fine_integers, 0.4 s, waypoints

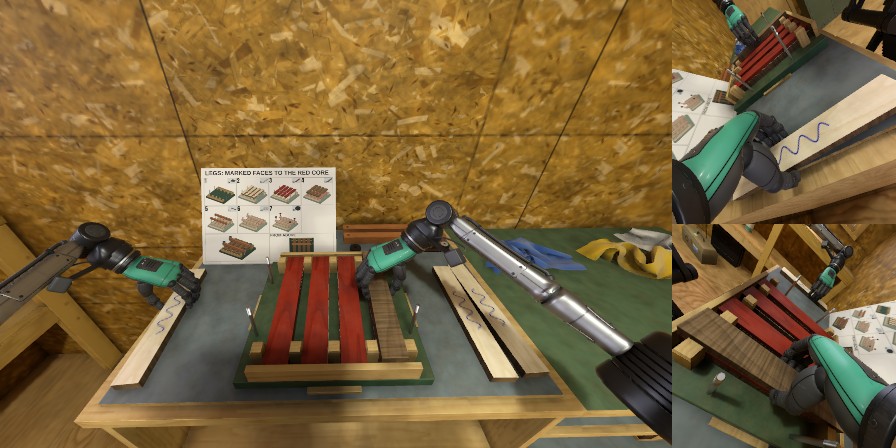R 503 -103 463, -1 3 -100, -5 100 3, 42, tips 15 20 124, 21 76 125, 4 76 125, -13 76 122, -28 71 110. L 509 402 411, 0 -4 -100, -10 99 -4, 56, tips 15 -12 124, 21 -82 125, 4 -82 125, -12 -83 122, -27 -84 109. Base. Head 0 26. Camera 134 0 871, 85 0 -52, 0 -100 0
50265,-10330,46272,858,-31303,-462,4153,1545,1953,12406,2074,7607,12541,368,7606,12506,-1262,7581,12174,-2783,7138,10958,50879,40156,41081,1507,-31366,664,5553,1513,-1157,12412,2096,-8211,12542,380,-8211,12516,-1223,-8331,12185,-2724,-8435,10934,0,0,0,2,4516

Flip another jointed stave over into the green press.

50256,-10334,46277,917,-31289,-450,4465,1570,1748,12420,2085,7811,12553,381,7715,12519,-1275,7735,12175,-2783,7394,10958,50880,40153,41072,1506,-31364,665,3070,1513,-1749,12412,2093,-7365,12544,383,-7367,12520,-1221,-7484,12187,-2723,-7735,10936,-2,6,0,4,4516
